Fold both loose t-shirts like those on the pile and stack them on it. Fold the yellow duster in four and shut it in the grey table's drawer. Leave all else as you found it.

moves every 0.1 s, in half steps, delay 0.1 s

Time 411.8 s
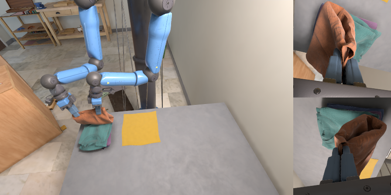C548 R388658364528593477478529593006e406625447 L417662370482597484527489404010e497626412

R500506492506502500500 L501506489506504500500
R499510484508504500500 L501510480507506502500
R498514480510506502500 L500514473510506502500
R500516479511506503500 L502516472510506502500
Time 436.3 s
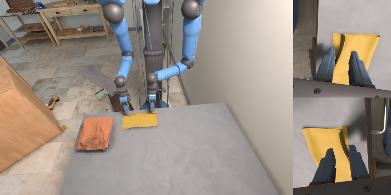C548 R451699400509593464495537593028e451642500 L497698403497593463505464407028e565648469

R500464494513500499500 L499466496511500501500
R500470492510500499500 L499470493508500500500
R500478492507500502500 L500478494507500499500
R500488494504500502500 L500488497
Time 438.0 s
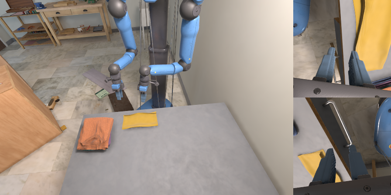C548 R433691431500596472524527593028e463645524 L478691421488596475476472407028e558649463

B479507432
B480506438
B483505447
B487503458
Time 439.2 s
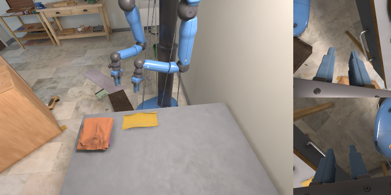C548 R426691464492596473549527583028e478645544 L467691442482596479452472417028e556649461

R500500497499496499500 L498500486504486502500
R499502493497496500500 L496500474505478503500
R499502490497494500500 L495500467505472503500
R502502490497492500500 L495500467508470503500
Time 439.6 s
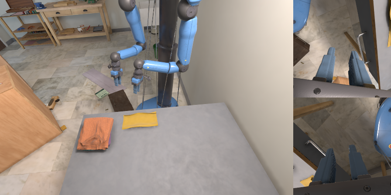C548 R427691463493596471546528584028e478645543 L466691438483596479463474411034e554649461

R502502490496492498500 L493500468508468503500
R502504487496492498500 L495500467507468505500
R502506487497494500500 L493500468507470505500
R502506487499494499500 L493500468507470505500
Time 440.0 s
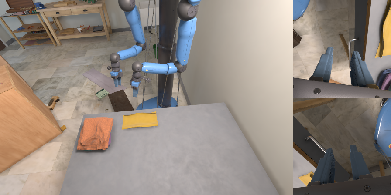C548 R427692460496595469541530586031e477645542 L465691431484597481486479403034e550649460

R502506487497492497500 L493500468507470505500
R501506486496492498500 L493500468508470503500
R501506486497494500500 L490500468507468502500
R502506485497492500500 L492500470505468503500
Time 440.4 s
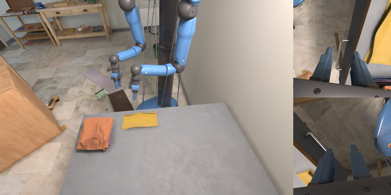C548 R427694457499594467537531587031e476646540 L463691424486598484510485402034e545649459

R502508485496492498500 L492500470507470505500
R501508486496494498500 L492500470507470505500
R502508485497494500500 L490500471507470505500
R502508485497492500500 L490502471508470503500
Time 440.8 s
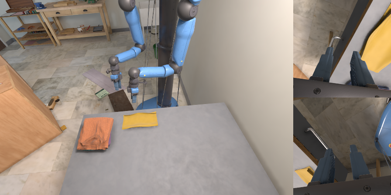C548 R428695454501593464533533588031e474646539 L461691417486598485533491406034e541648456

R502510485497492500500 L490502471508470503500
R501510483496494498500 L489500472507470505500
R502508482496494498500 L489500472505470503500
R501508483497492500500 L489500470505468503500
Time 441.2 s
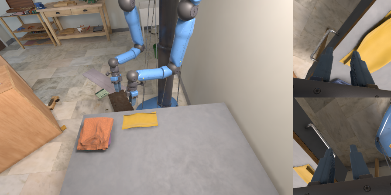C548 R428698450504592462528536589031e473647537 L459692410487598488557498418034e536647453

R501510483497492503500 L490502471504468502500
R503510479494492505500 L487502471503468500500
R504510478493490507500 L487502471503470497500
R504510478494490505500 L487500471503470497500
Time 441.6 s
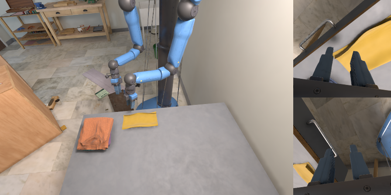C548 R429700446504591459521539590031e471647536 L457693404489599488573500432034e531646449

R504510478493492504500 L487502471501468499500
R504512478493492504500 L487504471501468499500
R504514475494492505500 L486504472501468499500
R506514473493492507500 L486504472501468499500
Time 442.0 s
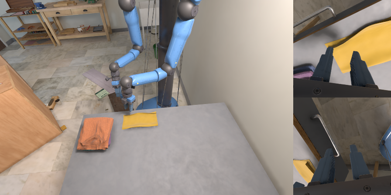C548 R430702441504589455514544589031e470648535 L454693397493599488587500451034e525644445

R506514473493490507500 L485506471503468497500
R506518473494490505500 L484506474503470497500
R504518475494492505500 L486506475501470499500
R504520475494492505500 L486508475501468499500
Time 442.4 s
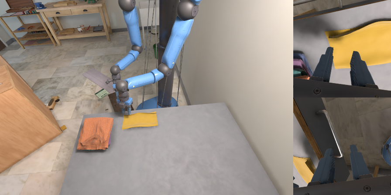C548 R431706435503587451506549587031e468648533 L451695391498599489596499473034e519641440

R504520472493492507500 L487510477501468499500
R503522473491492505500 L486510478503468500500
R504524475493492504500 L487514479503470500500
R501530475494494503500 L490530482506480497500
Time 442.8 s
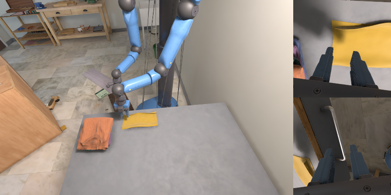C548 R432711429503585447498553584031e466648530 L448697386501600491600499498034e513637435

R501534475494496503500 L491548487507490496500
R501532480494498503500 L491550490506496497500
R501526486494500500500 L493544493504498499500
R500514494 L497526497503500500500
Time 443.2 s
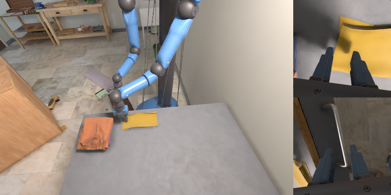C548 R432718424503582443495557582031e464649526 L446707383504600496600496505034e507632430

hold
hold
hold
hold
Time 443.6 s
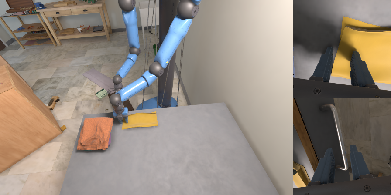C548 R432719423503582442496558582031e464649526 L445709383504600497600496505034e507631430

L499502499502500496500
L499504499505500493500
hold
hold
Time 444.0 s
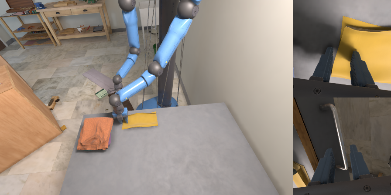C548 R432719423503582442496558582031e464649526 L445710383507600498600493505034e504629428

hold
hold
R501500499
hold
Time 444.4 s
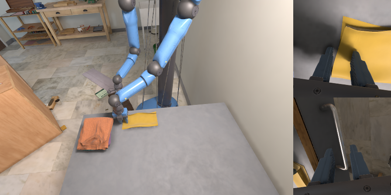C548 R432719423503582442496558582031e464649526 L445710383507600499600493505034e504629428

L499500501
hold
hold
L500498500
